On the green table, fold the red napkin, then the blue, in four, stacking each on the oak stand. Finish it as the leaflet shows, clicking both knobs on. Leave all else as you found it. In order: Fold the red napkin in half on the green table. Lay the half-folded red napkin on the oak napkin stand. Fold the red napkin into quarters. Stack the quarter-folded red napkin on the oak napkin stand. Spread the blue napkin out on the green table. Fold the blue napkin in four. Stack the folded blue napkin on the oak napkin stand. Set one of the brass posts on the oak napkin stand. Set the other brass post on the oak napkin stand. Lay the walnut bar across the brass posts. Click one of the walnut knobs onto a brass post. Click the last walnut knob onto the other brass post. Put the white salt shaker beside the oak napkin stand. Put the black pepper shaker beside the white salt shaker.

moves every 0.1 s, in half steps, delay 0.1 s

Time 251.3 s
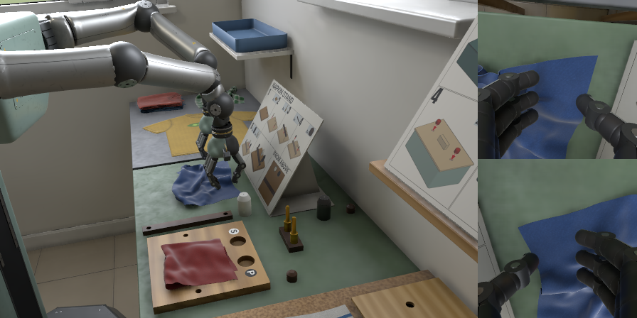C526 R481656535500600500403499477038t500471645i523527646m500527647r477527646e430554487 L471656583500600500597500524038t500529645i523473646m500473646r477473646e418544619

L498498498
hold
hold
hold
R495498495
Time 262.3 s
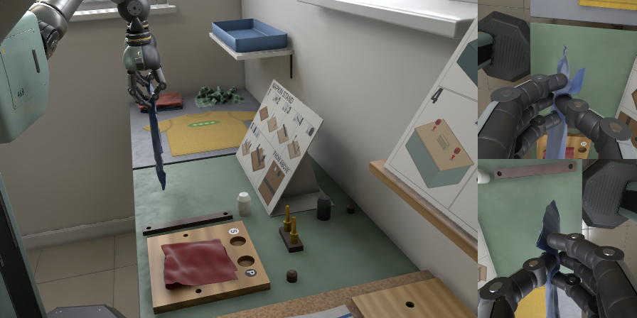C526 R435585518500600500403500477000t500490645i523499644m500507648r477496645e418494447 L423585573500600500597500524000t500507644i523500645m500490648r477499645e381501633

R483510494498500502500 L483510494498500502500
R466526490497500506500 L466526490499500506500
R452542486497500510500 L452540486497500510500
R445552483498500512500 L446552485498500512500
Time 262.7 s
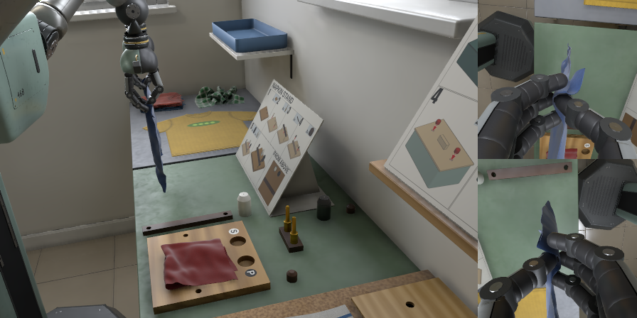C526 R432588518497600499403497477000t500490645i523499644m500507648r477496645e419495447 L420588572497600499597503524000t500507644i523500645m500490648r477499645e382503633

R456566488498500512500 L456568488498500512500
R479576495497500510500 L479576493497500510500e534530500
R514576502501500504500 L514576502499500504500e538528497
R541572509502500498500 L543570508499500496500e541528491
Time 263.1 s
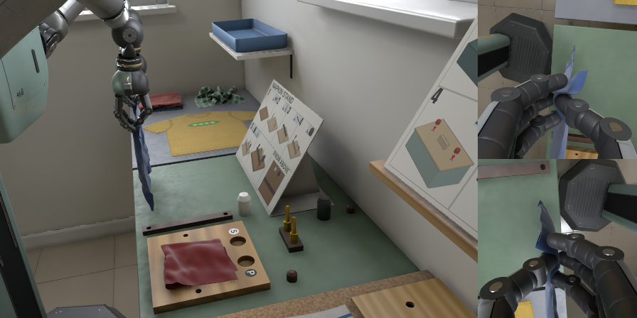C526 R424602516489599497403489477000t500490644i523499644m500508648r477496645e425503448 L411602570489599498597512523000t500507644i523500645m500490648r477499645e387508635

R556564513503500494500 L558562513501500492500
R560560512503500492500 L562558514503500492500
R562556514503500492500 L562556514503500492500e540546495
R564556514501500492500 L564556514501500492500
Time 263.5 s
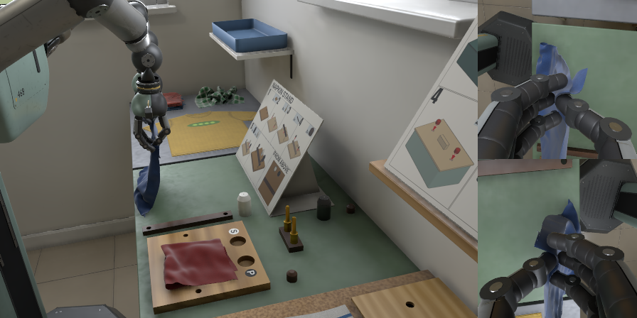C526 R435617518492600498403492477000t500490644i523499644m500508648r477496645e430512453 L423617573492600498597509523000t500507644i523501645m500490648r477499645e396515632

R564558514501500492500 L565556516501500492500
R564558514503500492500 L567556515501500492500e533546490
R562556514503500492500 L564554514501500492500e531550490
R564556514503500492500 L564556514503500492500e531546488
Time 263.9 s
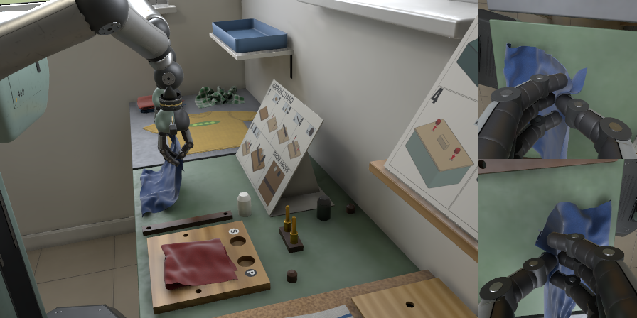C526 R450630522497600499403496476000t500490644i523499644m500508648r477496645e433521460 L438630576496600499597504523000t500507644i523501645m500490648r477499645e403524631

R564556514503500492500 L564556514503500492500e529554490
R563556516503500494500 L564556514501500492500
R563556516503502494500 L564558514501500492500
R563556516503500492500e503568536 L562556514503500492500
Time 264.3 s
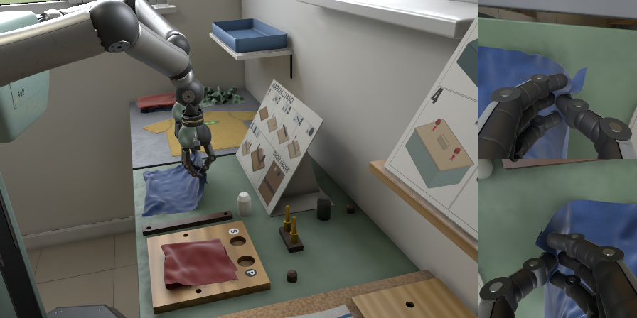C526 R464643525501600500403501476000t500490644i523499644m500508648r477496645e435531468 L452643580501600500597499523000t500507644i523501645m500490648r477499645e409535628

R562554514503500492500e500584532 L562554514503500492500
R560554512503500492500e498590529 L562552514501500492500
R550546510e490572534 L552544511501500494500
R537534507501500494500e488550534 L537532507501500494500
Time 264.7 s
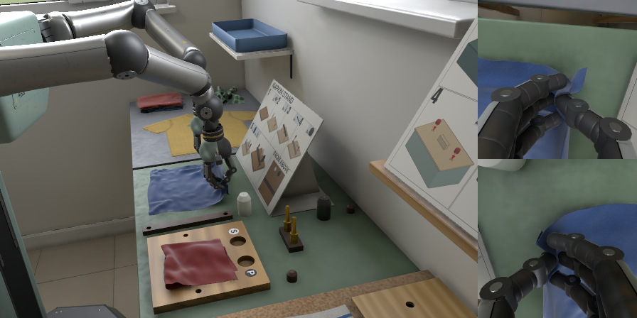C526 R479655529506600502403506476000t500490644i523499644m500508648r477496644e435548474 L466656583506600502597494523000t500507644i523501645m500490648r477499645e415543623

R519516504 L519516504
hold
hold
R498498498
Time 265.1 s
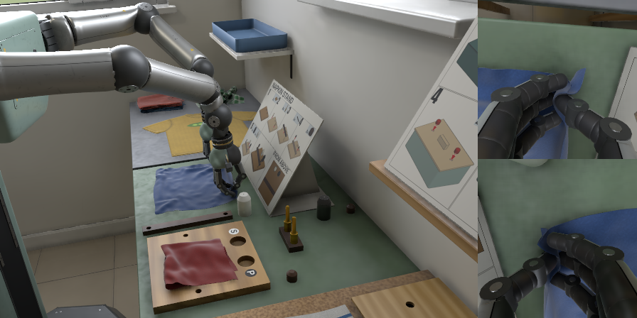C526 R484660530508600502403508476000t500490644i523499644m500508648r477496644e434554478 L472661585508600502597492523000t500507644i523501645m500490648r477499645e418545620

hold
hold
hold
L498498498
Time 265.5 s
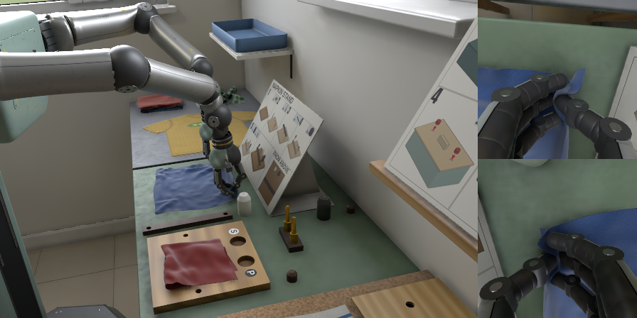C526 R484660530509600502403509476000t500490644i523499644m500508648r477496644e434554478 L472661584508600502597491523000t500507644i523501645m500490648r477499645e418545620

Rt500507497i500502501m500492497r500502501 Lt500494497i500498500m500507497r500499500
Rt500497499i500512502m500503499r500513502 L500498498t500505499i500488501m500498498r500489501
R502498498t500485500i500519502m500515499r500521502 L502496500t500517501i500478502m500487499r500478502
R504496497t500481501i500523501m500517499r500523501e497516508 L504496499t500522501m500483499r500478501
R506496499i500518501m500516500r500519501e496518513 L506494499i500482501r500483501
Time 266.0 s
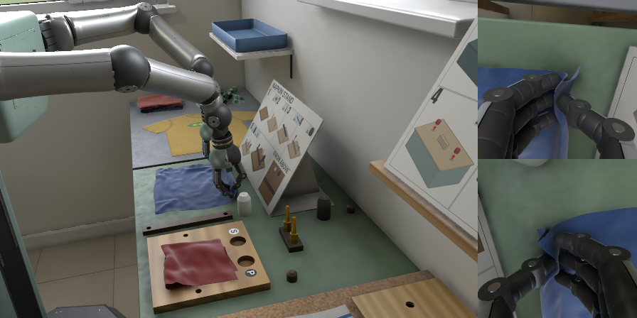C526 R484660530509600502403509476006t500487644i523509646m500511647r477506646e434554478 L472660585508600502597491523006t500511644i523491646m500487646r477490646e418545620

R510494501r500513500e493514521 L510494501
R517486504 L519486504i500494500
R523478503r500504500 L525478505t500502500
R521460503 L523460503
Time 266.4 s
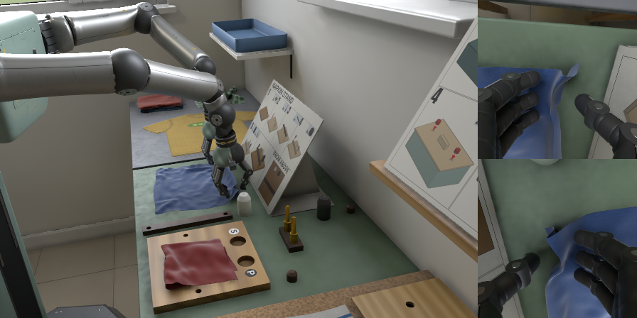C526 R487659531508600502403509476036t500472645i523526647m500526647r477525646e432556481 L475659585508600502597491523037t500528645i523474647m500473646r477474647e418545619

R514438500 L514438502
R493424495 L494422499
R464418489498500502500 L464416491500500502500
R435432480499500506500 L435432482499500506500e475458521
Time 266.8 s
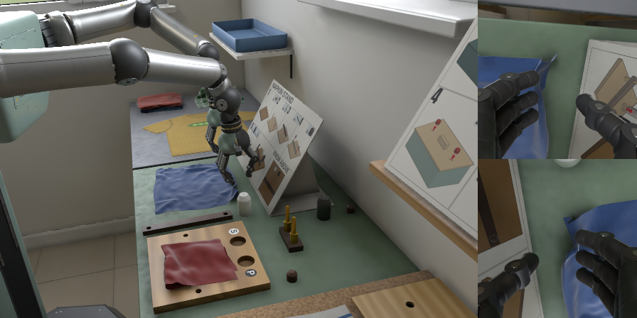C526 R490647532509600502403509476038t500471645i523526647m500527647r477527647e433549481 L478647586509600502597491523038t500529645i523473647m500473646r477473647e417539620

R410458476499500508500e515454433 L412460477499500508500
R404480472499500508500e511468444 L404482476499500508500
R412490475497500508500 L412490477499500508500
R427494481 L427494483499500508500
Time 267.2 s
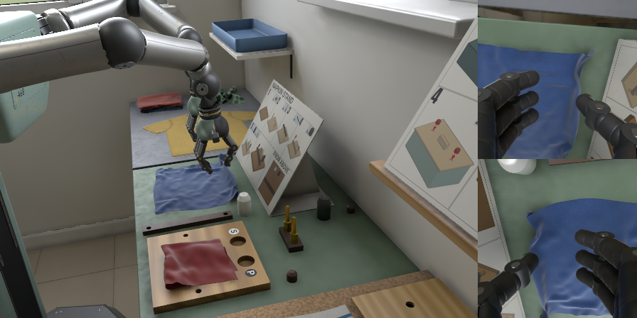C526 R474637527505600501403505476038t500471645i523526647m500527647r477527647e436538467 L461637582504600501597495523038t500529645i523473647m500473646r477473647e410532626

R446494485499500506500 L446494487499500506500
R464496491 L466496490
R483498494 L485496494
L496498497
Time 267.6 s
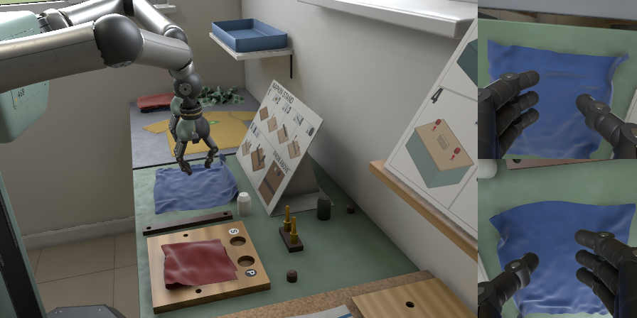C526 R461636525501600500403501476038t500471645i523526647m500527647r477527647e437536461 L449637579501600500597499523038t500529645i523473647m500473646r477473647e407532630

hold
hold
hold
R501518494500502500500 L504516499
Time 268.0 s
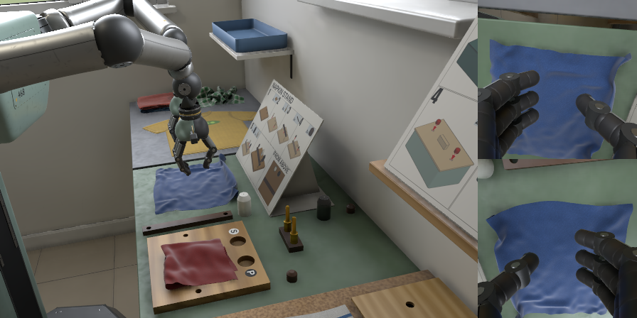C526 R461636525500600500403500476038t500471645i523526647m500527647r477527647e437536461 L449637579500600500597500523038t500529645i523473647m500473646r477473647e407532630

R507540491 L510538501500502500500
R513558488500504500500 L516556502500504500500
R517566488500504500500 L520566501500504500500
R514568486500504500500 L518568502500504500500
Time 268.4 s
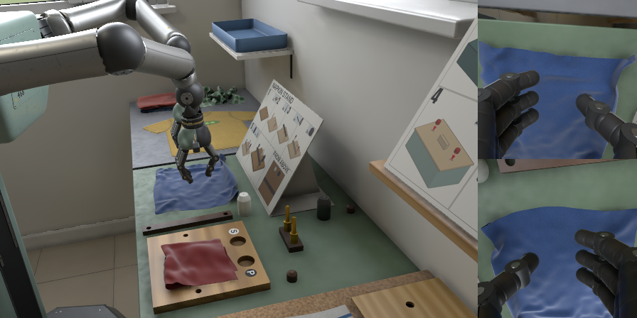C526 R463644523500600500402500478038t500471645i523526647m500527647r477527647e437541461 L451644579500600500598500522038t500529645i523473647m500473646r477473647e410536628

R511560489502504500500 L514562502e522530481
R507548491 L508548501500502498500e515524488
R501532496 L504532497e507528495
R498516498 L498516498
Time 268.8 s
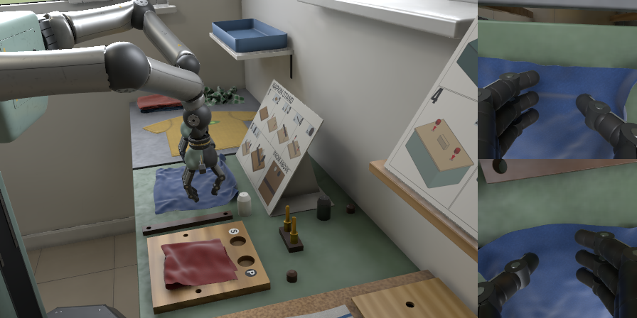C526 R466657521500600500402500480038t500471645i523526647m500527647r477527647e437550462 L455658580500600500598500520038t500529645i523473647m500473646r477473647e414543625

hold
hold
hold
hold
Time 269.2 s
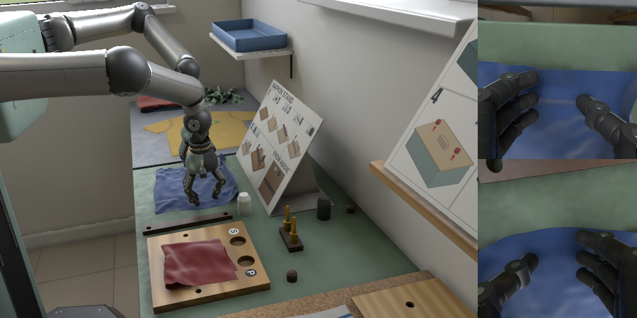C526 R466660521500600500402500480038t500471645i523526647m500527647r477527647e437551463 L455660580500600500598500519038t500529645i523473647m500473646r477473647e414545625

hold
R500498498
R500498500
hold
R498498498
hold
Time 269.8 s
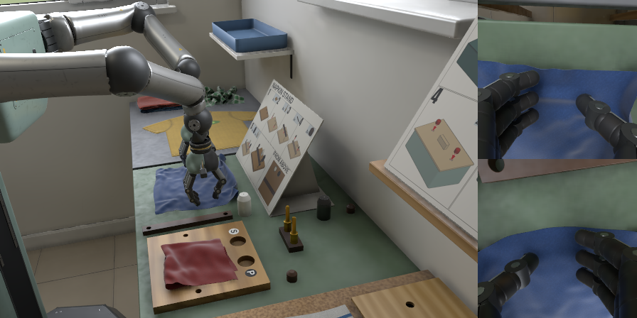C526 R466660521500600500402500480038t500471645i523526647m500527647r477527647e437551463 L455660580500600500598500519038t500529645i523473647m500473646r477473647e414545625

hold
R498504498 L500504498
R498514498 L500514498
R498518498 L498518498
R498514498 L498512498
R498508498 L498508498
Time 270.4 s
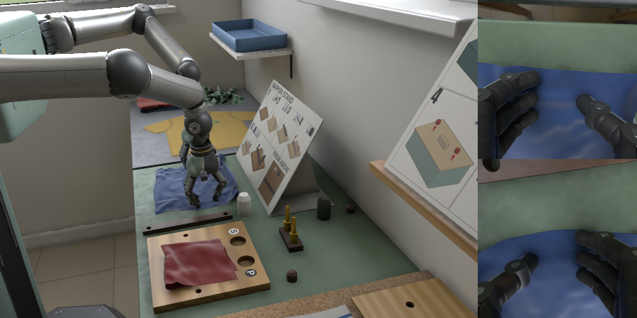C526 R466662521500600500402500480038t500471645i523526647m500527647r477527647e437553464 L455663580500600500598500519038t500529645i523473646m500473646r477473647e414547624

hold
Ri500501500
Rm500501500 L498506500
hold
